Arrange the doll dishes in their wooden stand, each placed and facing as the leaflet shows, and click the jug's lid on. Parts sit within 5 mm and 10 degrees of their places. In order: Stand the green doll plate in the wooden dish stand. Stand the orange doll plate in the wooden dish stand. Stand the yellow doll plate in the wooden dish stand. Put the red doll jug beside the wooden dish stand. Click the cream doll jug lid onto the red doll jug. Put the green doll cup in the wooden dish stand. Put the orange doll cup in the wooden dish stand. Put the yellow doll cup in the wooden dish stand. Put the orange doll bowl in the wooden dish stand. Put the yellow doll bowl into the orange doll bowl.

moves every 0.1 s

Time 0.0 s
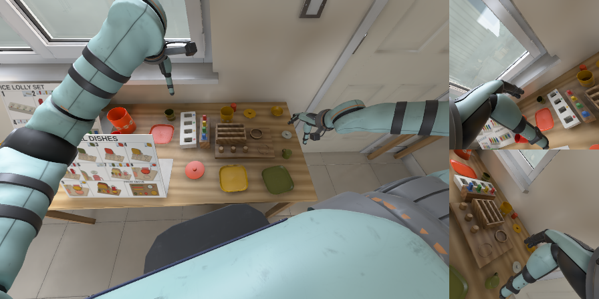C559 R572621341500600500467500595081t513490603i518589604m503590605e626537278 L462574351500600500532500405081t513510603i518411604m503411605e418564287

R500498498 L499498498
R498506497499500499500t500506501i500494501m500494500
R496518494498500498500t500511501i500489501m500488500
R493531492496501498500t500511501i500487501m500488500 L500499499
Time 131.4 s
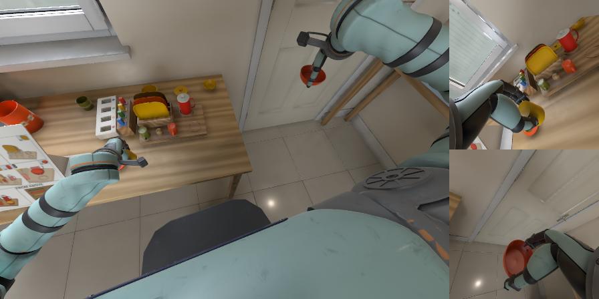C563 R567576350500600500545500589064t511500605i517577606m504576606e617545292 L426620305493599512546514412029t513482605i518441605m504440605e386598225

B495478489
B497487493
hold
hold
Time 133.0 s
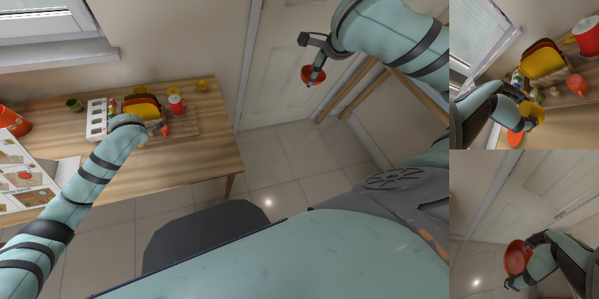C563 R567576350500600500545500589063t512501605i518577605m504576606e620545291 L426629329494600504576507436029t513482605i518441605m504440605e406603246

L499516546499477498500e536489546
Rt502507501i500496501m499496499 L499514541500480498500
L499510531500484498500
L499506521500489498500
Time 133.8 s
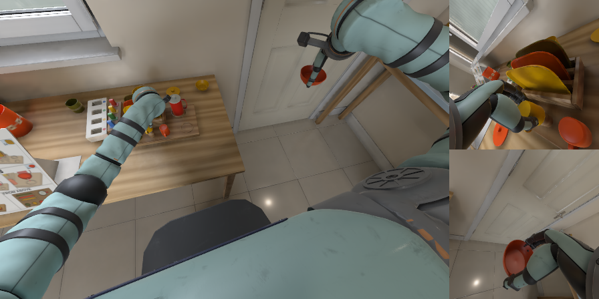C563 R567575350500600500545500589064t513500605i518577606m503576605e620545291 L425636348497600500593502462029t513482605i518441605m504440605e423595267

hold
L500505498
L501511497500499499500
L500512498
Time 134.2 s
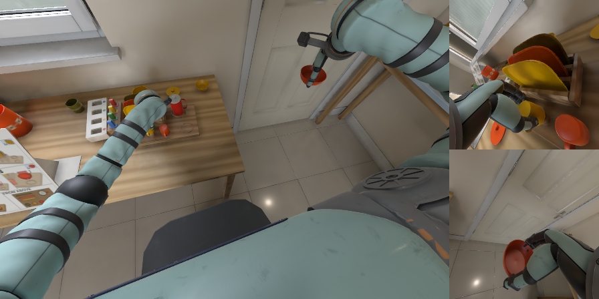C563 R567576350500600500545500589064t513500605i518577606m503576605e620545291 L426639347498600500593502463029t513482605i518441605m504440605e423595267

L500512499
L500511499
L499510498t502487497i499507499
L500508498
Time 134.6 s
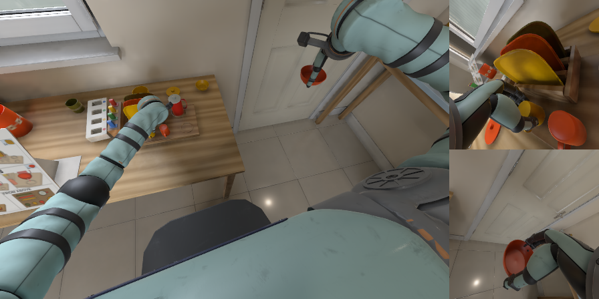C563 R567576350500600500545500589064t513500605i518577606m503576605e620545291 L426645347498600500593502463029t513482604i518441605m504440605e424596267

L500506499
Rt499508500m501496500 L500503499
hold
hold
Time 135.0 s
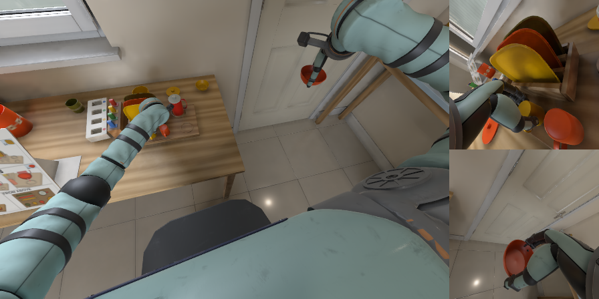C563 R567576350500600500545500589063t512501605i518577606m503576605e620545291 L426647347498600500593502463029t514481604i518440606m504440605e425596267

L499498499
R499500498500499500500 Lt500491498i500506498m500503499
R497509496500494500500 Lt500497500i500502500m500501500
R494522494501489500500 Lt500501500i500499500m500499500
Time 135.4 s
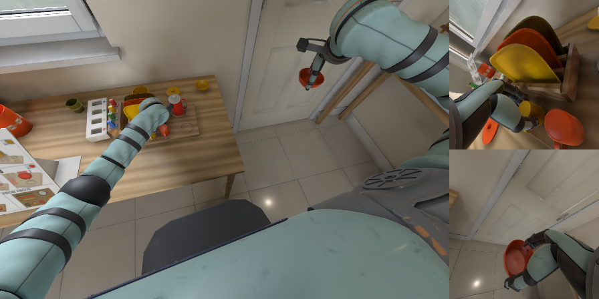C563 R567578349500600500542500591063t512501604i518577606m504576605e621547290 L426647347498600500593502463030t514482605i518440605m504439605e425596267

R491538492501484500500e501550489 Lt500501500i500498500m500499500
R489550490501480500500e497564482 L500497498t500501500i500498500m500498500
R487556489501479500500e495565474 L500490499t500502500i500498500m500497500
R486556489501479500500 L499481498500501500500t500505500i500494500m500495500e495496501
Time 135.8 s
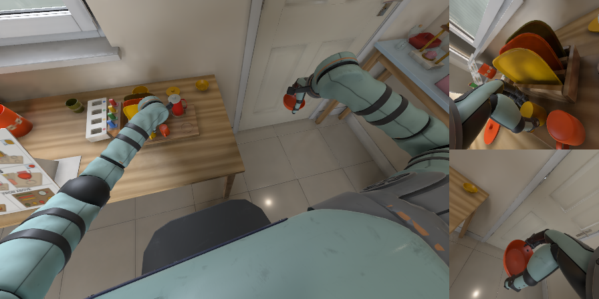C563 R561602345500600501511499599063t512501604i518577606m504576605e620572282 L426644347498600500593502463035t514484605i518437606m504436605e424596267

R485555488502478500500 L496478494500502500500i500495500e490499497
R485552489502479500500 L491477488499504500500t499503500m500498500
R488541491501483500500 L484475477499508500500
R491528493501488500500 L479473468499512500500
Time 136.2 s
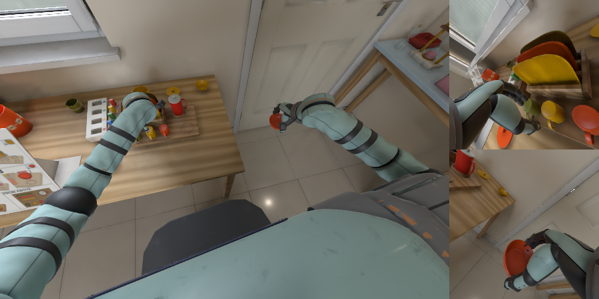C563 R556623342500600502483498598063t512501604i518577606m504576605e617587271 L421634340498600500589502454042t513488605i518433606m504433605e417598261

R495514496501494500500 L478471461499516499500
L480470457499520499500e460504460
L483470455500521499500e459497458
L485471455500521499500e461492457
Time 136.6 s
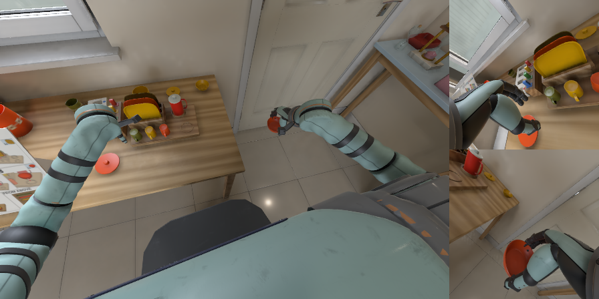C563 R556625342499600503479497598063t512501604i518577606m504576605e617588269 L413621322499600501571501430042t513488605i518433606m504433605e400600244

L485472457499520499500
L485474460499518499500
L487479469499514500500
Rt501508501 L490486478499509500500
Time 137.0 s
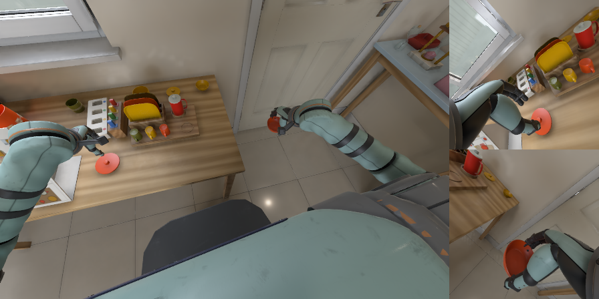C563 R556625342499600503479497598063t512501604i518577606m504576605e617588270 L407611307499600501552501415042t513488605i518433606m504433605e387595227

R500499499 L494493488499504499500
L498497496
hold
hold
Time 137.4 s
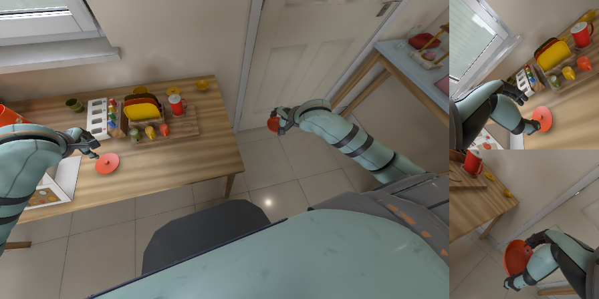C563 R555625342499600503479497598063t512501605i518577606m504576605e617588269 L406610305500600500550500414042t513488605i518433606m504433605e385593223

B500500503
B502501512
B504502525
B505503538
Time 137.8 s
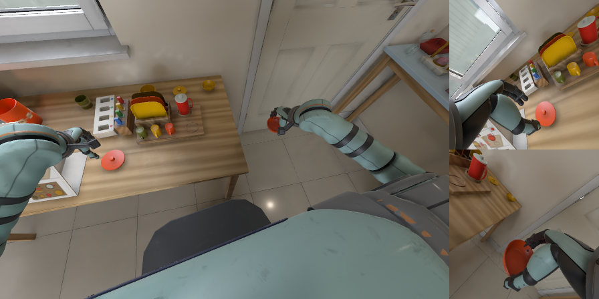C563 R555625342499600503479497598063t512501605i518577606m504576605e618588268 L406610306500600500550500414042t513488605i518433606m504433605e385593225

B507504549
B509504559
B509505566
B510506571
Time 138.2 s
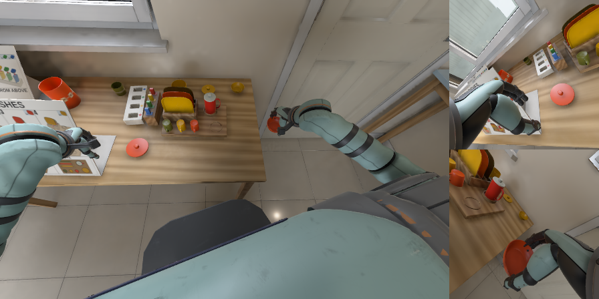C563 R555625342499600503479497598063t512501605i518577606m504576605e617588269 L406610305500600500550500414042t513488605i518433606m504433605e385593223

B510506574
B510506574
B510506571
B509505566
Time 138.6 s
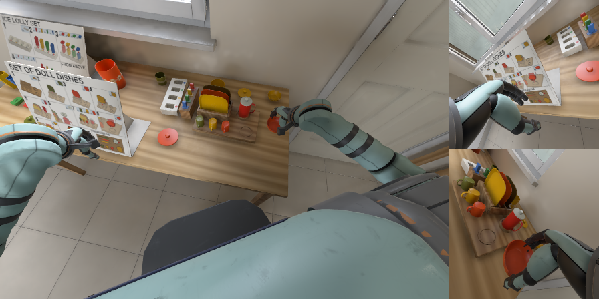C563 R556625342500600503479497598063t512501605i518577606m504576605e619588266 L406610305500600500550500414042t513488605i518433606m504433605e385593226

B508505558
B507504548
B505503537
B503502525
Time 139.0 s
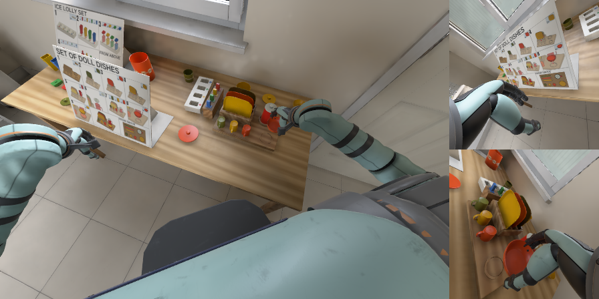C563 R556625341500600503480497598063t512501605i518577606m504576605e618588268 L406610305500600500550500414042t513488605i518433606m504433605e385593224

B502501512
hold
hold
R502508498500497500500 B500500500
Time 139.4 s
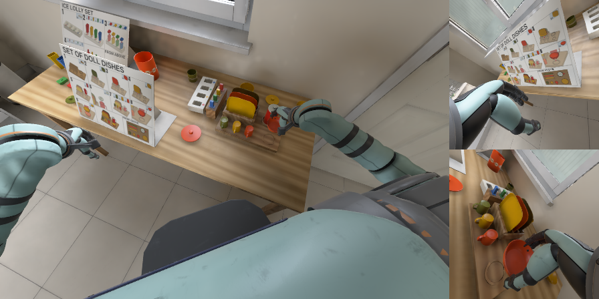C563 R556626342499600503479497598063t512501605i518577606m504576605e617588269 L406610305500600500550500414042t513488605i518433606m504433605e385593223

R503518497499494499500
R503526499498492499500
R503529503497491500500
R502525506497493500500
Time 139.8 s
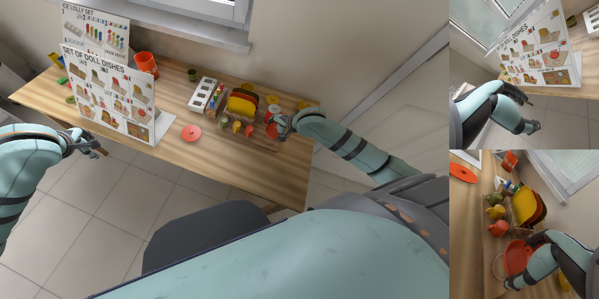C563 R557638342500600499467501594063t512501605i518577606m504576605e617589268 L406610306500600500550500414042t513488605i518433606m504433605e385593224

R502517507498495500500
R501508504499497500500
R500502500
hold
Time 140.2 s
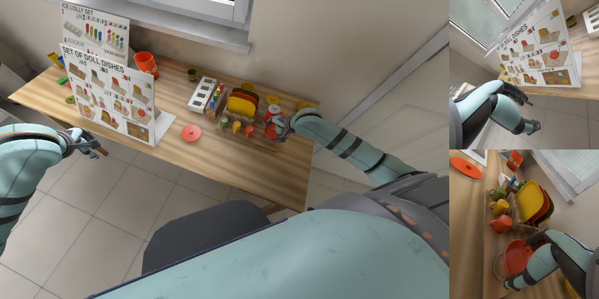C563 R557642344501600497464503593063t512501605i518577606m504576605e616589270 L406610305500600500550500414042t513488605i518433606m504433605e385593223

R500498499
hold
hold
R500505499
R499512499
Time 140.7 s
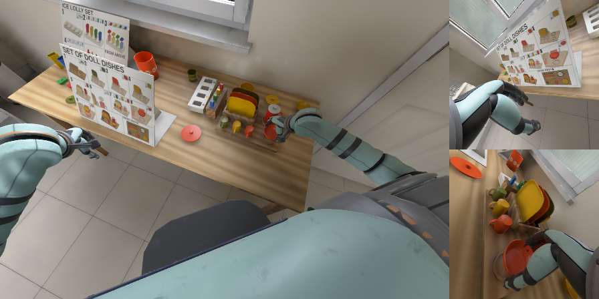C563 R557643344501600497464503593063t512501605i518577606m504576605e616590270 L406610305500600500550500414042t513488605i518433606m504433605e385593223

R500514499
R500512499
R500509499
R500506500
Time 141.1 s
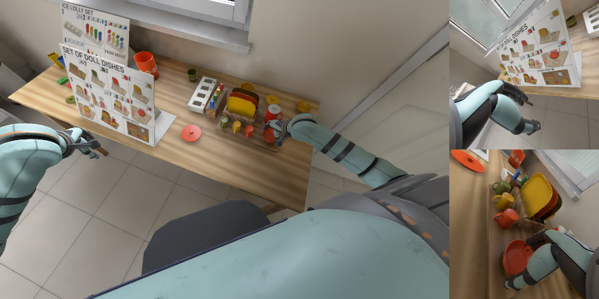C563 R557649344501600497464503593063t512501605i518577606m504576605e614593269 L406610305500600500550500414042t513488605i518433606m504433605e385593224

R500503499
hold
hold
hold
Rt500504500i500498500m500498500
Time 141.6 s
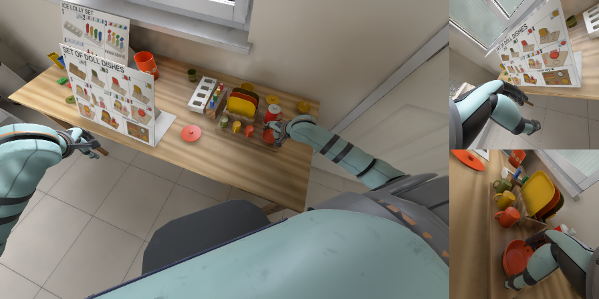C563 R557650344500600497464503593063t512501605i518577606m504576605e614593268 L406610305500600500550500414042t513488605i518433606m504433605e385593224

Rt500501500i500499500m500499500
Rt500499500i500501500m500501500
Rt500499500i500502500m500502500
Rt500498500i500503500m500503500
Rt500498500i500503500m500503500
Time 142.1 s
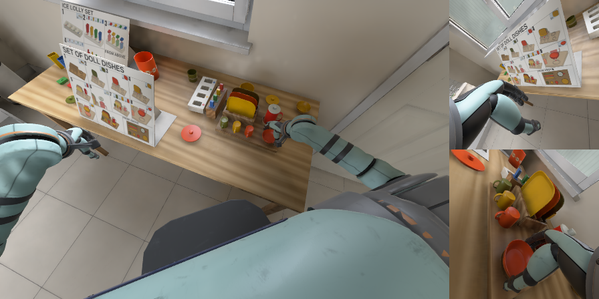C563 R557650344500600497464503593068t512498604i518580605m504578605e614593268 L406610305500600500550500414042t513488605i518433606m504433605e385593224

Rt500494500i500506500m500508500
Rt500496500
hold
Rm500501500
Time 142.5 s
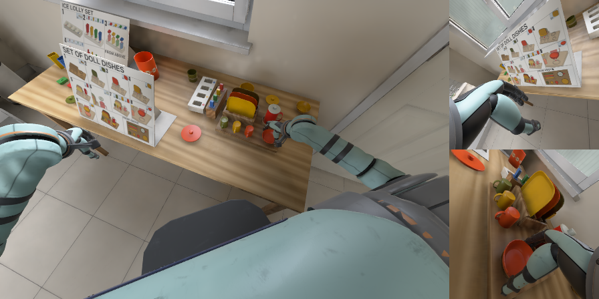C563 R557650344500600497464503593080t512493604i518586605m504586605e614593268 L406610305500600500550500414042t513488605i518433606m504433605e385593224

R500493499
R500483499
R498475495499502501500
R496471487498506502500
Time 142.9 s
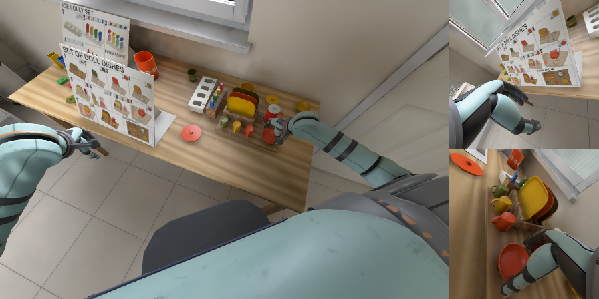C563 R557644343500600497465503594080t512493604i518586605m504586605e616591269 L406610305500600500550500414042t513488605i518433606m504433605e385593223

R501473485498510503500
R514477491499513503500
R531484501501515504500
R546491510502517505500
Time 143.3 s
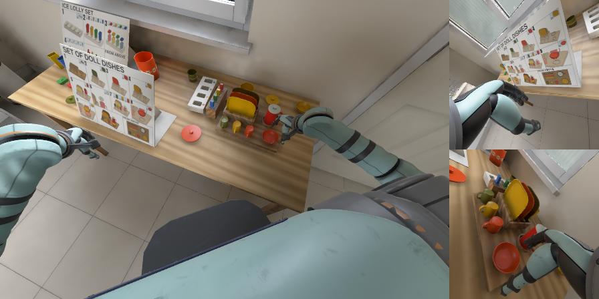C563 R563634340494600497483502599080t512493604i518586605m504586605e620586264 L406610305500600500550500414042t513488605i518433606m504433605e385593224

R555495515503518504500
R558498518504517504500
R557500521505517503500
R556502525505517502500
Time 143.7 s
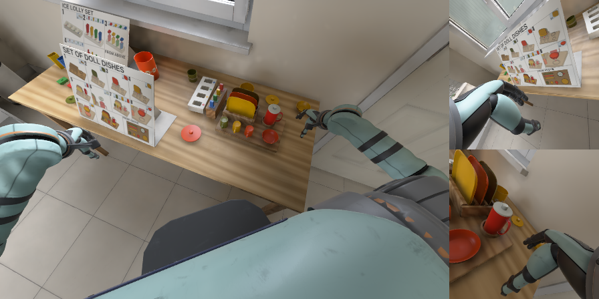C563 R584633347487599503506498600080t512493604i518586605m504586605e623582257 L406610306500600500550500414042t513488605i518433606m504433605e385593224

R553503530504518500500
R547505536502518499500
R535507544500517497500
R521508551498515495500
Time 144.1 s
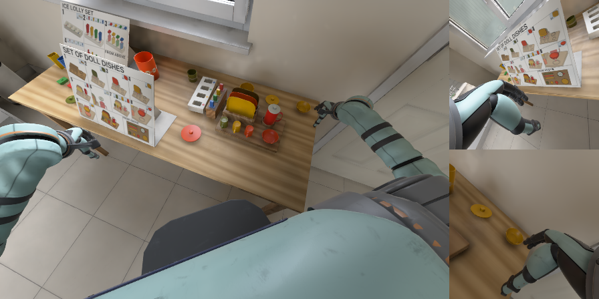C563 R608636365489599510535495594080t512493604i518586605m504586605e620586266 L406610306500600500550500414042t513488605i518433606m504433605e384593224

R508510555496513494500t501498499i500502499m500502500
R498511556494511493500
R493510549494509494500
R493509536495507495500t500499500i500501500
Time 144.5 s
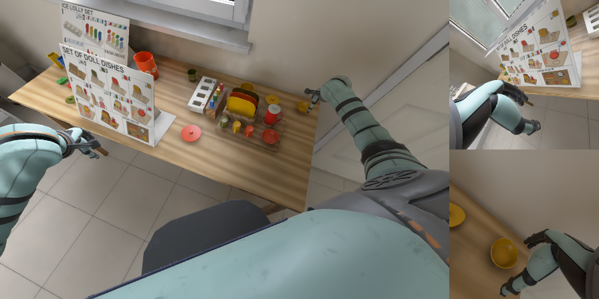C563 R610642388497600502550500586081t513492604i518587605m504587605e604588292 L406610305500600500551500414042t513488605i518433606m504433605e385593223

R495505520
R496501508500501498500
hold
R499498500500500499500
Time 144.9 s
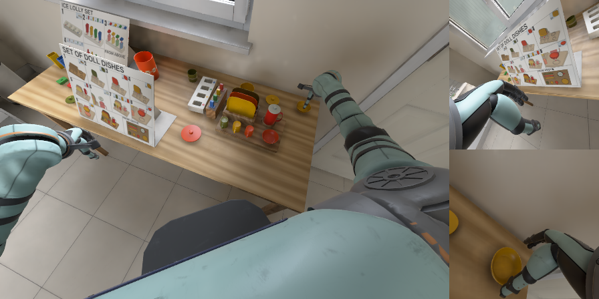C563 R609644393500600500553500585081t513491604i518588605m504587605e597587300 L406610305500600500551500414042t513488605i518433606m504433605e385593223

hold
hold
hold
hold
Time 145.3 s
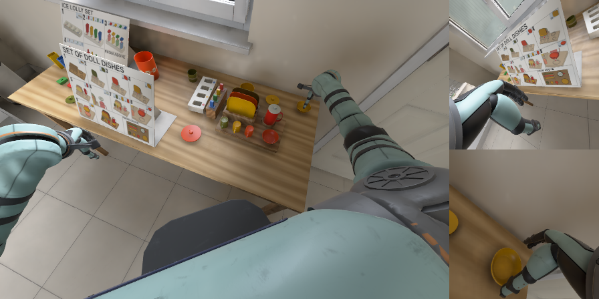C563 R609644394500600499553500585081t513491604i518588605m504587605e597587300 L406610305500600500550500414042t513488605i518433606m504433605e385593223

R500498498
hold
hold
R499497499
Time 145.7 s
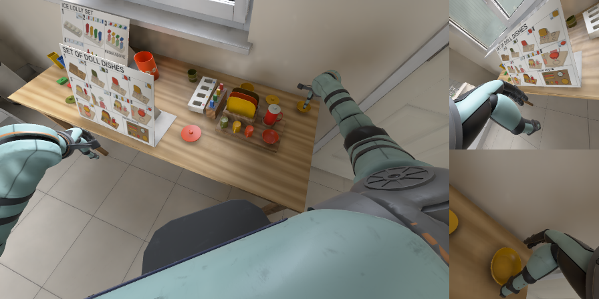C563 R609644393500600499553500585081t513491604i518588605m504587605e597587300 L406610305500600500550500414042t513488605i518433606m504433605e385593223

hold
hold
R499509499i500499500
R498520500501501501500t500501500i500498500m500499500
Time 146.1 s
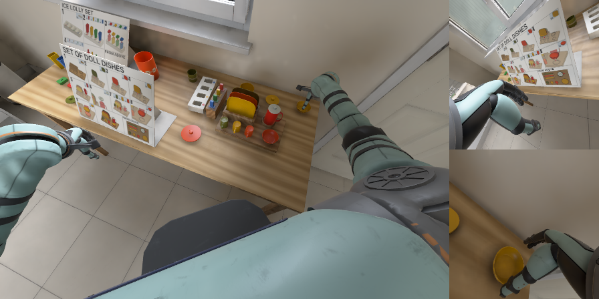C563 R608647394500600499553500585081t513491604i518587605m504587605e596588301 L406610305500600500550500414042t513488605i518433606m504433605e385593223

R499521500i500499500
R500517499
R499509499
hold
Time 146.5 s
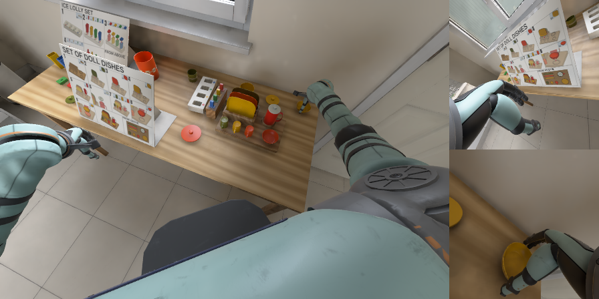C563 R608654394500600500554500584081t513492604i518586605m504587605e592589302 L406610305500600500550500414042t513488605i518433606m504433605e385593223

hold
R500498498t500505501i500495501m500497500
Rt500508501i500493501m500492500
Ri500494500m500489500
Rt500505500i500496500m500495500
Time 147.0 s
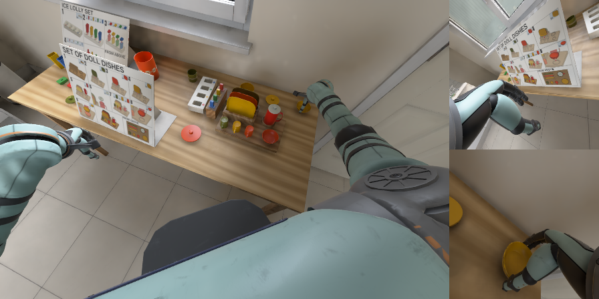C563 R608654394500600500554500584069t513498605i518580606m504580605e592589302 L406610305500600500550500414042t513488605i518433606m504433605e385593223

Rt499500500i500501500m499500500
Rt500505501i500499501m500499500
Rt500509501i500496501m500498500
hold
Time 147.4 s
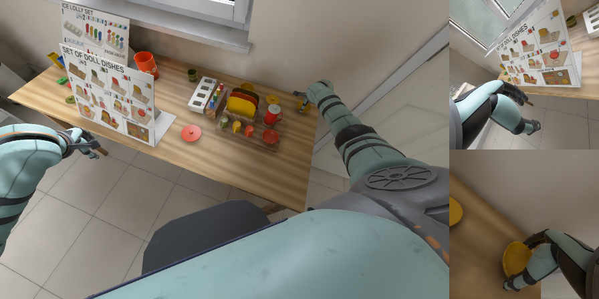C563 R608654394500600500554500584069t513499605i518580606m503580605e592589302 L406610305500600500550500414042t513488605i518433606m504433605e385593223

Rm500497500
Ri499495500m500496500
hold
hold
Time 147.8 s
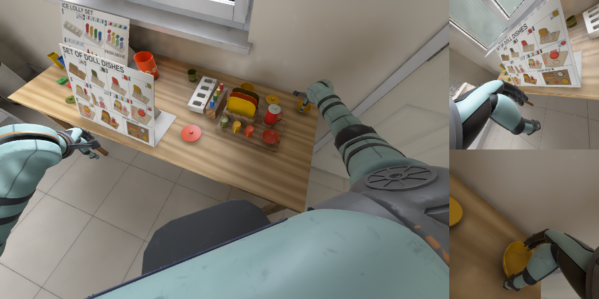C563 R608654394500600500554500584067t513500605i517579606m503579605e592589302 L406610305500600500550500414042t513488605i518433606m504433605e385593223

hold
R499487499
R499477498500500499500
R498474494500499499500
